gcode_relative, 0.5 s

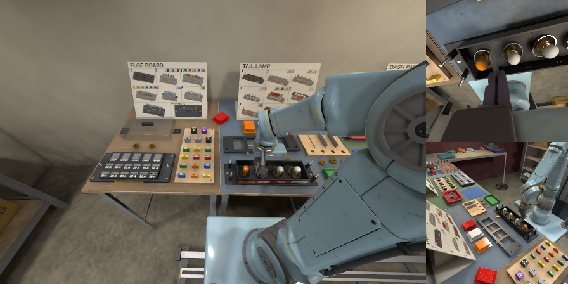R 334 22 101, -1 0 -100, 0 -100 0, 2. Base. Camera 17 186 575, 66 1 -76, 2 -100 0

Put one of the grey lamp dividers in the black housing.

G91 G1 X-0.6 Y0.9 Z-9.9 A0.0 B0.0 C0.0 S0.0
